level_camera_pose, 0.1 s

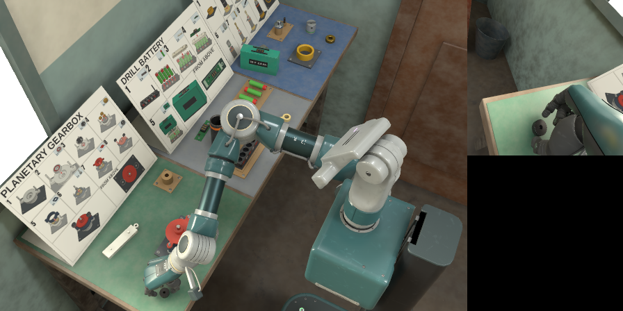R -205 1242 461, 0 100 0, -98 0 -19, 21, tips 15 22 124, 15 72 126, 6 44 74, -10 40 66, -21 39 60. Base. Camera 1265, -1 81 59, 100 2 0
R449811365500600500402500481021t500500500i500500500m500500500r500500500l500500500 B500500500

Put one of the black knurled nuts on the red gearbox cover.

R449812365499600500402499481016t500503500i500495500
